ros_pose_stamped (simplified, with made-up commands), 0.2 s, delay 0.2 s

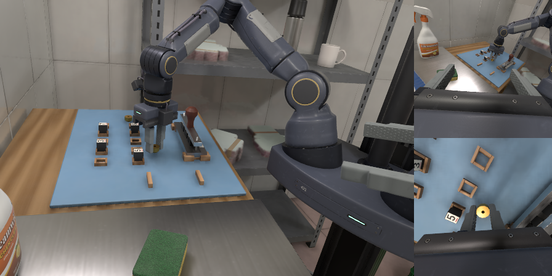R 417 -397 37, 0 0 -100, -98 -18 0, 25. L 419 97 262, 22 -96 -18, -96 -25 15, 110. Base. Camera 813 219 416, -62 -66 -42, -76 64 12
right_pose: {position: {x: 0.4167, y: -0.3973, z: 0.0368}, orientation: {x: -0.767, y: 0.642, z: -0.001, w: 0.001}}
right_gripper: {position: 0.0245}
left_pose: {position: {x: 0.4189, y: 0.0966, z: 0.2619}, orientation: {x: 0.636, y: -0.430, z: 0.470, w: 0.435}}
left_gripper: {position: 0.1100}
base: {forward: 0.0000, left: 0.0000, turn_left: 0.000}

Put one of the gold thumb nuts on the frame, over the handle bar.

right_pose: {position: {x: 0.3952, y: -0.3835, z: 0.0789}, orientation: {x: -0.834, y: 0.552, z: -0.001, w: 0.001}}
right_gripper: {position: 0.0196}
left_pose: {position: {x: 0.4186, y: 0.0968, z: 0.2620}, orientation: {x: 0.636, y: -0.430, z: 0.471, w: 0.434}}
base: {forward: -0.0001, left: 0.0001, turn_left: 0.000}
